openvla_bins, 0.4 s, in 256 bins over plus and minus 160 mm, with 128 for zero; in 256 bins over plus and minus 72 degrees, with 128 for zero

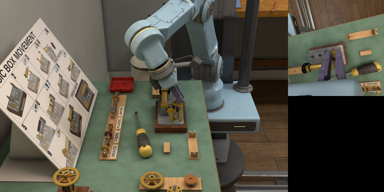R 98 5 1017, 50 75 43, -5 53 -85, 10. Base. Camera 641, -4 -85 -52

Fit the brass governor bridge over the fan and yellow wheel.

129 130 131 128 127 129 0 128 128 128
